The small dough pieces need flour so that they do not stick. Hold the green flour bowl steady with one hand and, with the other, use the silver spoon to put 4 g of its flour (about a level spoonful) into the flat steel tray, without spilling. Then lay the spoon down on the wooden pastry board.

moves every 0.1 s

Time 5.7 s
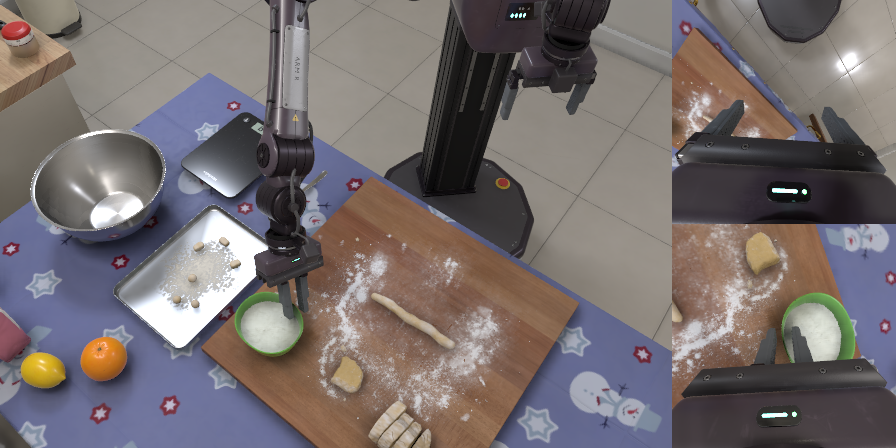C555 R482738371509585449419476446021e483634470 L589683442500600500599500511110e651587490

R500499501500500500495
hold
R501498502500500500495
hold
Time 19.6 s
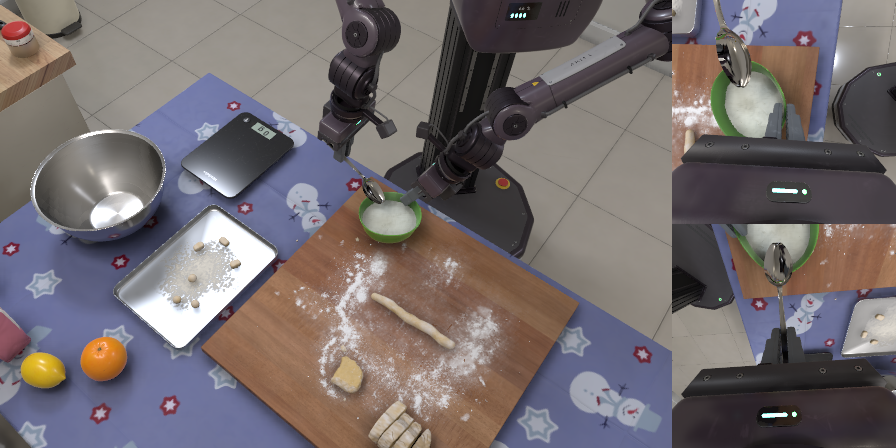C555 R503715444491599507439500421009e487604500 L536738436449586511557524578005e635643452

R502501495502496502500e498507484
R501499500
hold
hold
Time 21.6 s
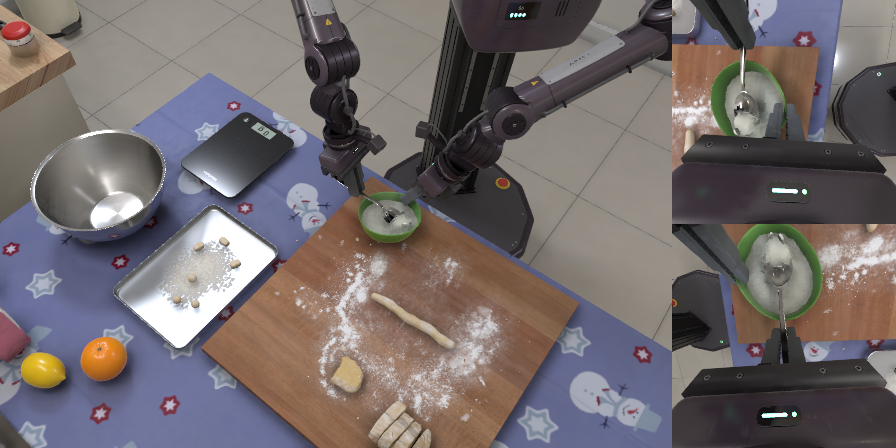C555 R511733437525595482441500419009e476619505 L535738436450586510557524578005e635643452

R498501504489500485500
R497501504489500486500
R497501503491500488500
R498500503493500491500
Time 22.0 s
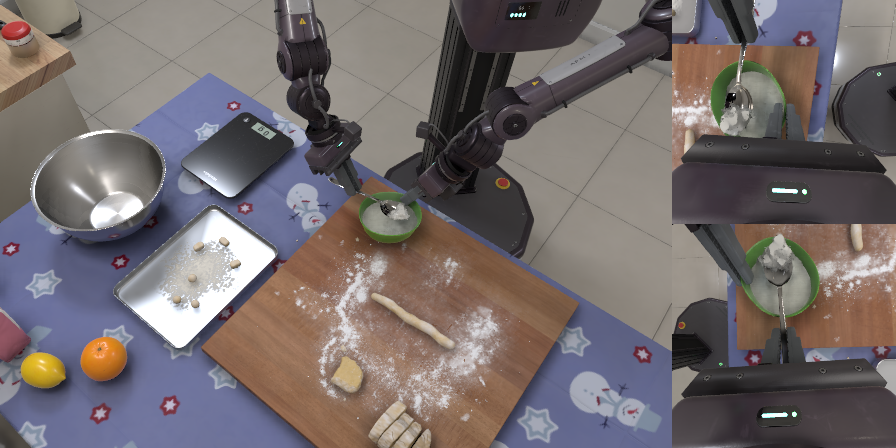C555 R510734438541586470441500419009e476618513 L536738436450586510557524579005e635643452

hold
R501499501499500499500
R501499501
hold
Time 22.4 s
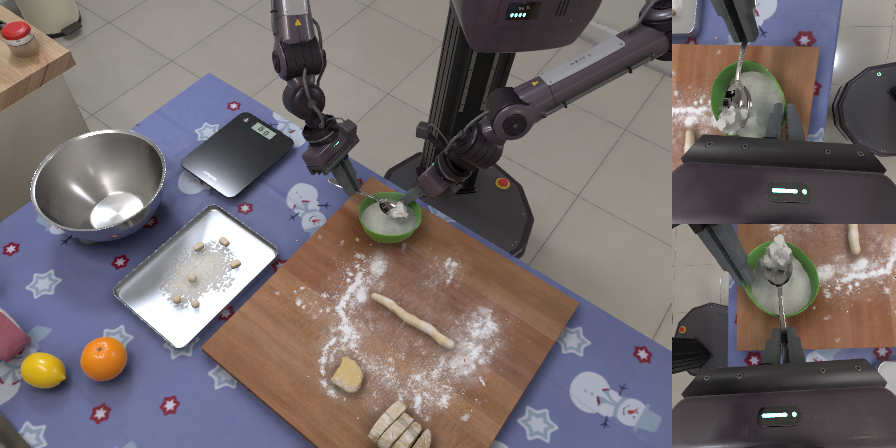C555 R509734438545583467441500419009e475619514 L536738436450586510557524578005e635643452

hold
hold
R497498501
R492497500
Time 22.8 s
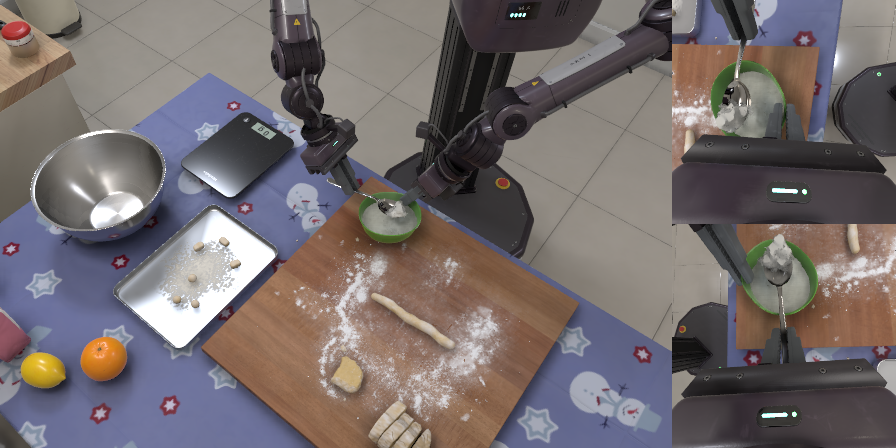C555 R508734438545583467441500419009e476618514 L536738436450586510557524579005e635643452

R483496499500501501500
R474495499500502502500
R468493499499502503500
R464492499499502503500
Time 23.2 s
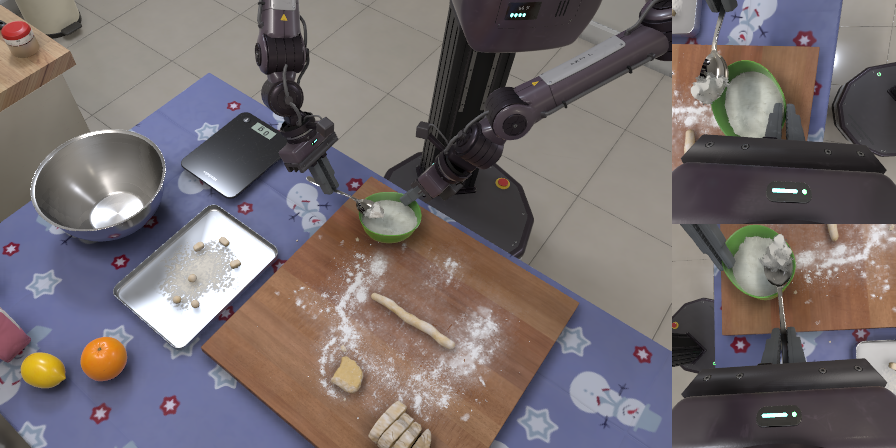C555 R496732437541585466439497421009e477616515 L536738436450586510557524579005e635643452

R463492499499502503500
R463493499499502504500
R463493499500503504500
R463494500500504504500
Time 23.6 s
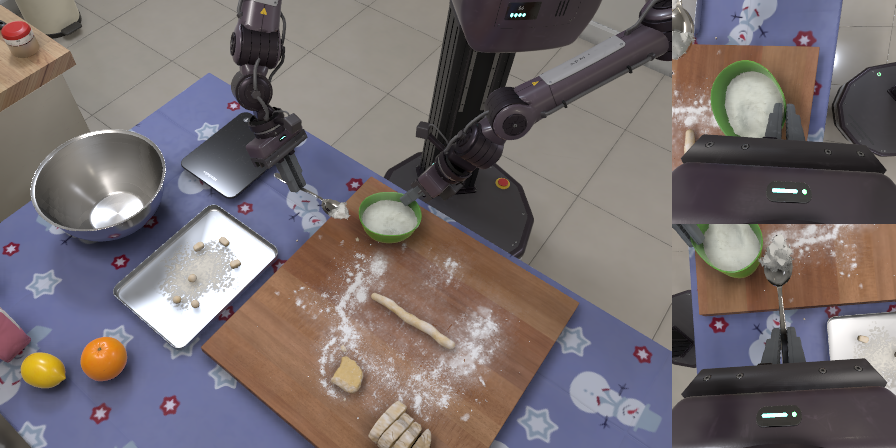C555 R479729436535586464436494423009e477615516 L536738436450586510557524579005e635643452

R462498501499507505500
R461501502499510507500e500501497
R460504503500512509500
R461506503500513509500
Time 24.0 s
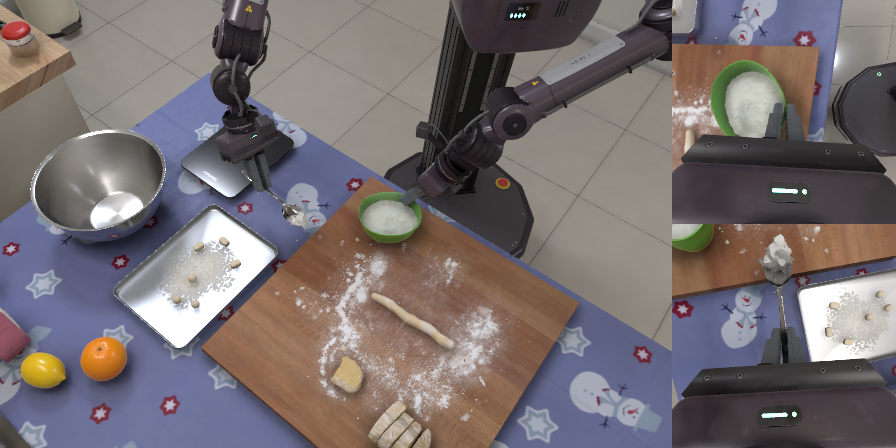C555 R461730436519589459426486434009e478615516 L536738436450586510557524579005e636643452

R461507504500514509500
R460506504500514509500
R461505504500514509500
R461505504500514510500
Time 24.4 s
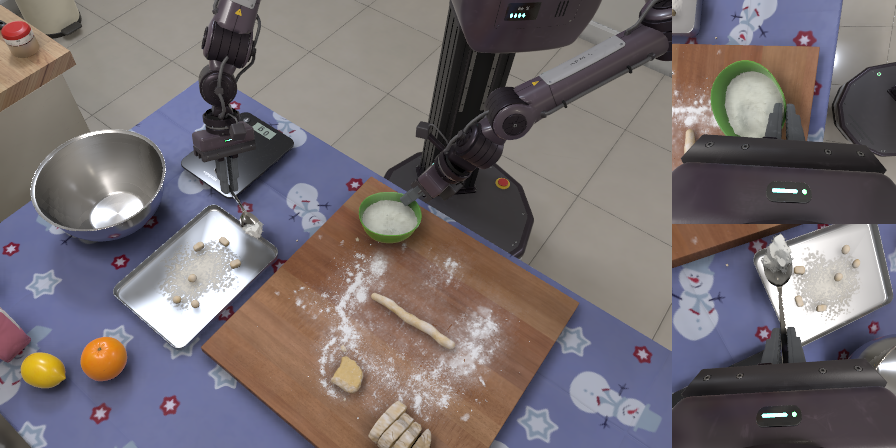C555 R444734438498591458417475451009e476617515 L536738436450586510557524579005e636643452

R463505504500514511500
R469504504500512513500
R482503503501507516500
R495501502501503518500
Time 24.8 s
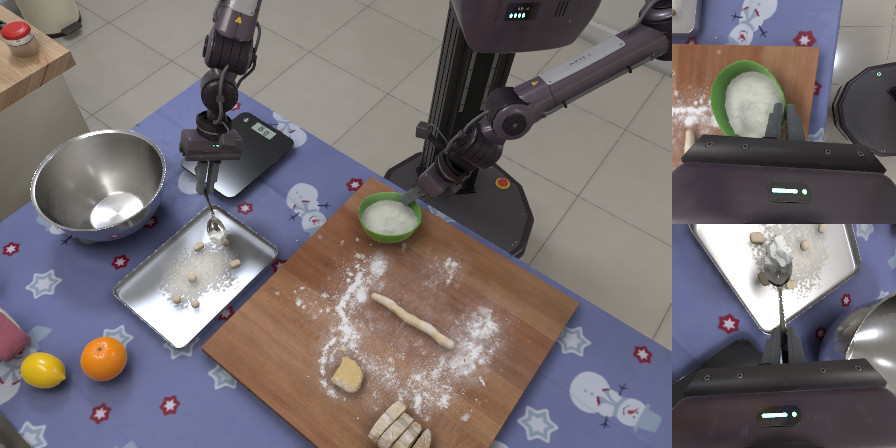C555 R432736439473588460417458462009e475619513 L536738436450586510557524579005e636643452

R501499502502501519500
R504497500502500519500
R505498500502500518500
R505498501502500518500
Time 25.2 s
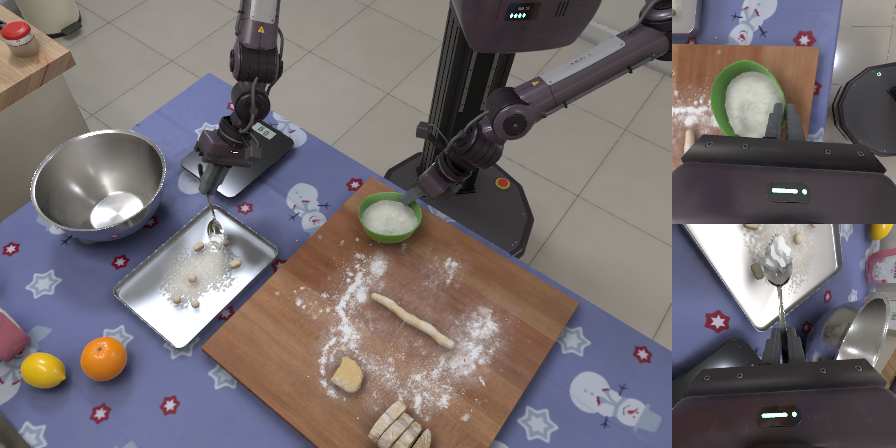C555 R434735438450578463432438461009e475619511 L536738436450586510557524579005e636643452

R505498501502500519500
R506498500502500519500
R506497500502500519500
R506496500502500519500
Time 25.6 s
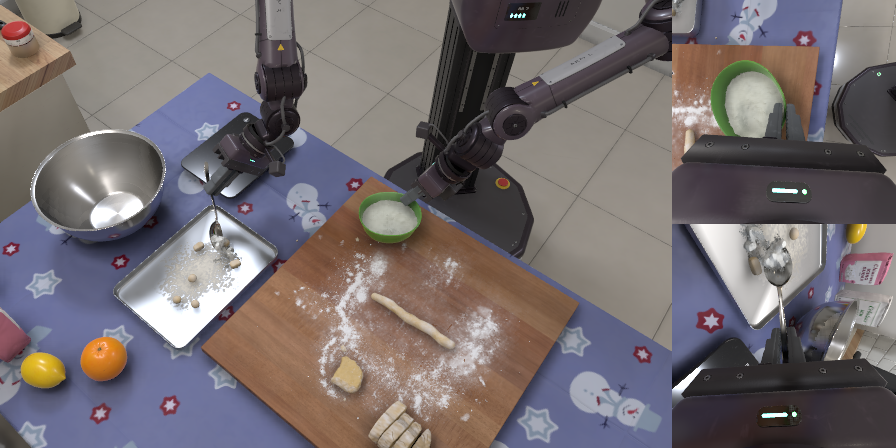C555 R435735438432564465449424459009e473625507 L536738436450586510557524579005e636643452

R507496500502500519500
R507495500502500519500
R507495500502500519500
R507495500502500519500
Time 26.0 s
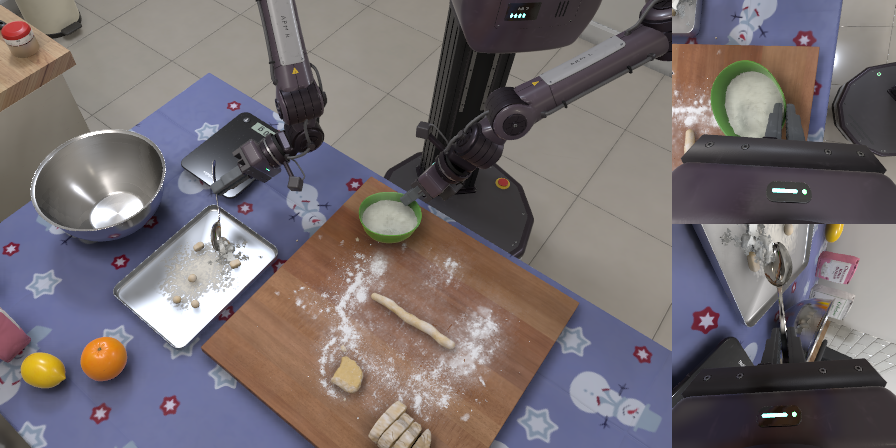C555 R439734438415541467476414456009e469638504 L536738436450586510557524579005e636643452

R508495500502499519500
R508494501502500519500
R508494502501500518500
R509494499501500516500
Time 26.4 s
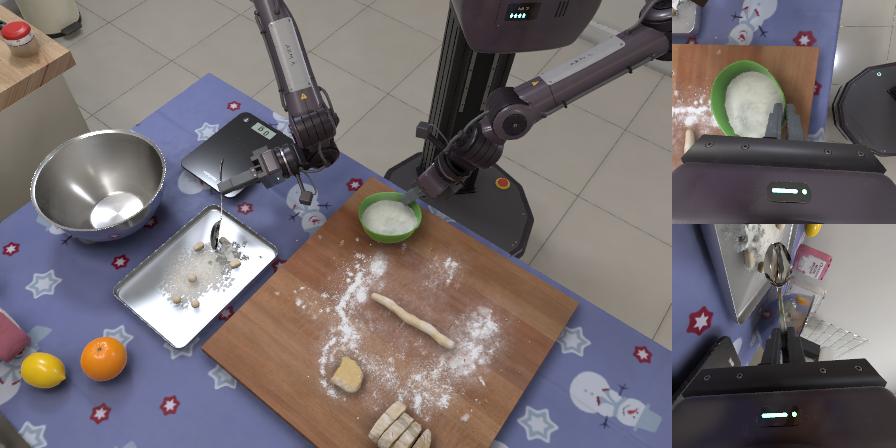C555 R441732437407518467500412453009e468653502 L536738436450586510557524579005e636643452

R507495501501500512500
R506495501501500508500
hold
hold
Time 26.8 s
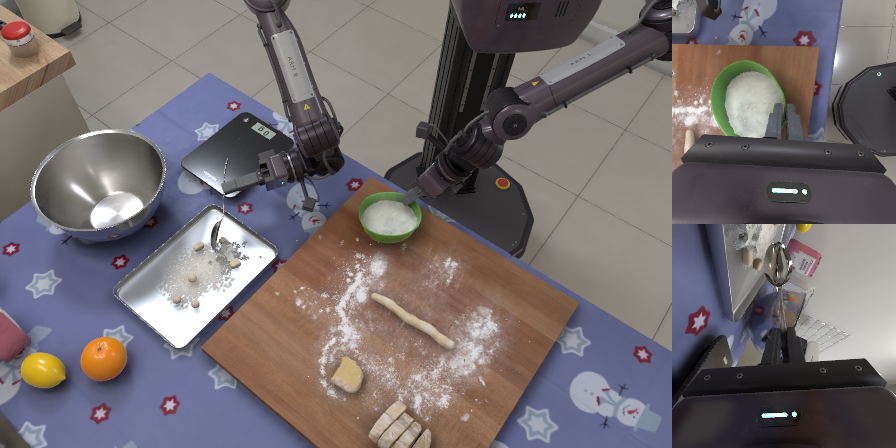C555 R443731437406509467509413452009e468660501 L536738436450586510557524578005e636643452

R502498502
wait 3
R503497502
hold
hold
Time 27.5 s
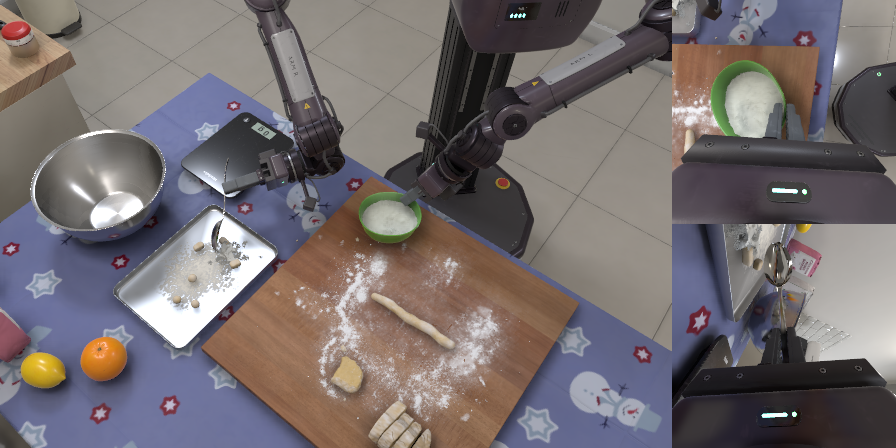C555 R443731437406509467508413452009e468659501 L536738436450586510557524579005e635643452

hold
R505497499499499497500
R509496495499498493500
R511495494500497491500
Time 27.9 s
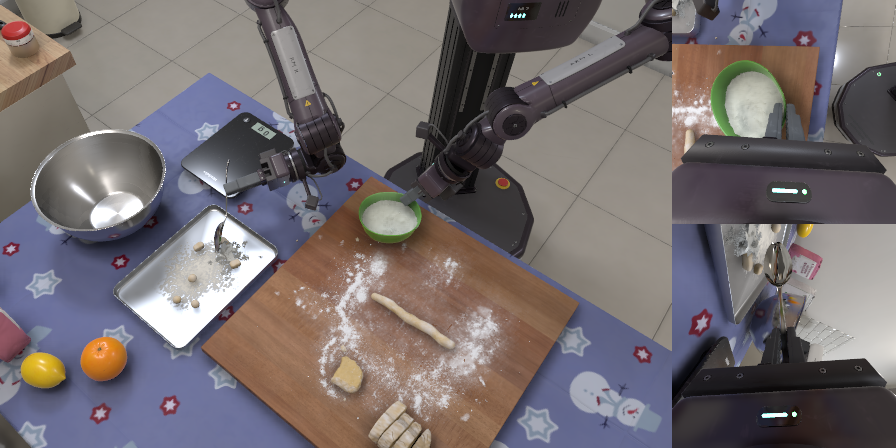C555 R444731436407514466505412453009e468657501 L536738436450586510557524579005e636643452

R512495494500497491500
R512494493500497491500e499484508
R512494493500498490500e499489514
R512494493500498490500e499496514
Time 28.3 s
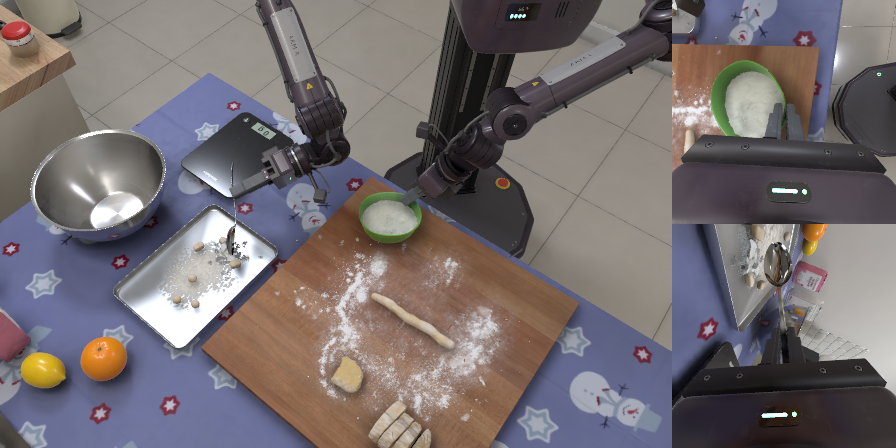C555 R448730433411526462495412452009e467650505 L536738436450586510557524579005e636643452

R513495492500497489500e499499510
R512496492500497490500e500501507
R514496490500497488500
R518493487499496485500
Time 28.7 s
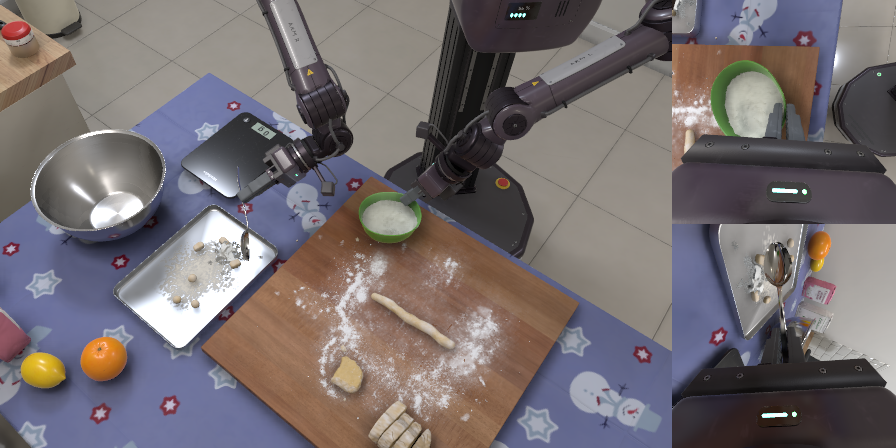C555 R453729429418539459484414451009e467650509 L536738436450586510557524579005e635643452

R520493486499495483500
R521493486500495482500
R522493486500495482500
R524494485500495482500
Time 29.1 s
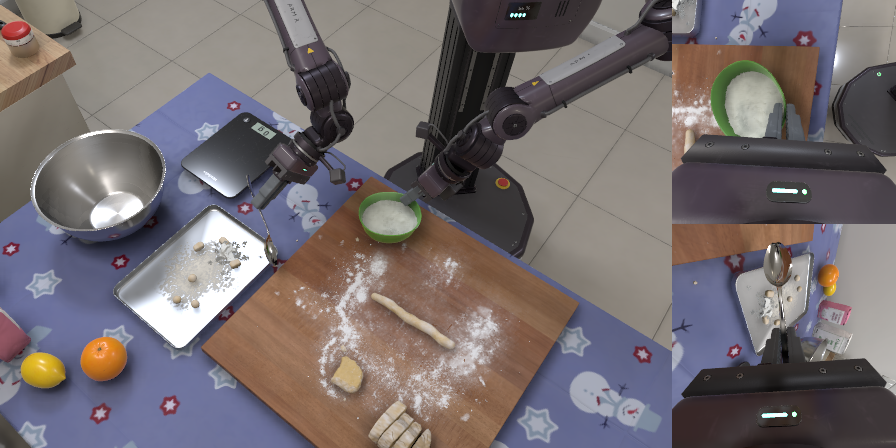C555 R463726422436561453463422449009e467648513 L536738436450586510557524579005e635643452

R530497483501495482500
R538502482502495483500
R544506480503495483500
R548507479504495483500
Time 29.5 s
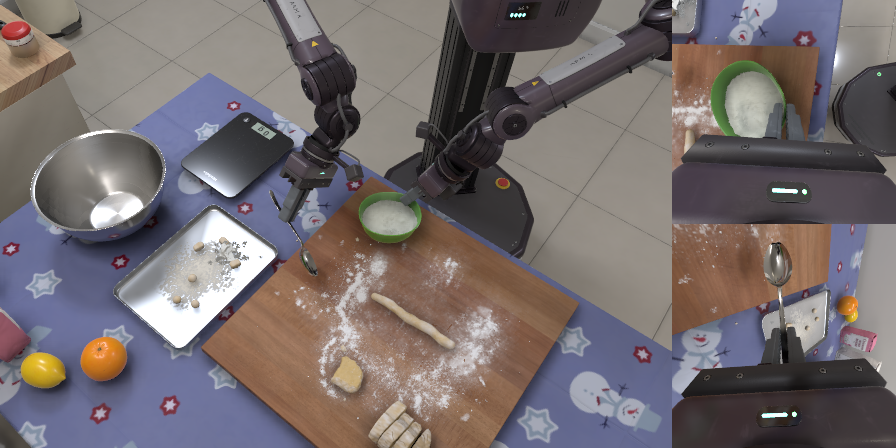C555 R478727414458577451448436443009e467650508 L536738436450586510557524579005e635643452

R550507480505495483500
R550507480504495484500
R550507480504495484500
R551507480504495483500
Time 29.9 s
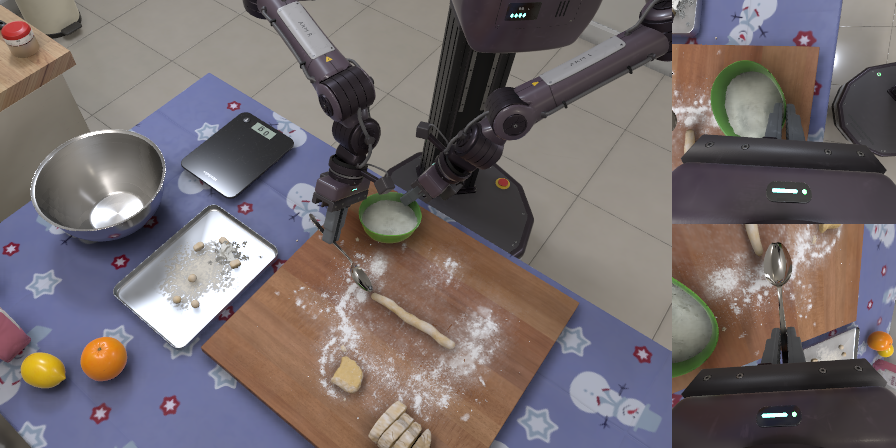C555 R497731406479586454440452436009e469656495 L536738436450586510557524578005e635643452

R551506480504496483500
R550506481504495483500
R550506481504495483500e512511472
R550506481504495483500e514510471
